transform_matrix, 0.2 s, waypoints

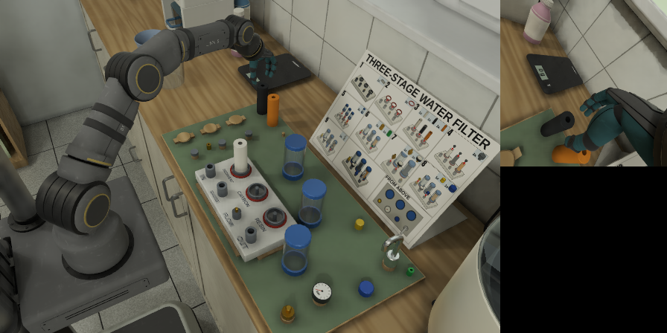R 620 301 151, -1 -1 -100, 94 34 -1, 48, tips 13 9 104, 18 69 105, 4 69 106. Base. Camera 133 -571 822, 31 61 -72, 89 -46 -1
matrix: -0.343 0.939 -0.006 0.620 0.939 0.343 -0.011 0.301 -0.009 -0.010 -1.000 0.151; gripper: 0.048; thumb: 0.013 0.009 0.104; index: 0.018 0.069 0.105; middle: 0.004 0.069 0.106
base: 0.000 0.000 0.000

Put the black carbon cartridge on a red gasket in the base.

matrix: -0.343 0.939 0.005 0.629 0.939 0.343 -0.003 0.311 -0.005 0.004 -1.000 0.134; index: 0.018 0.070 0.105
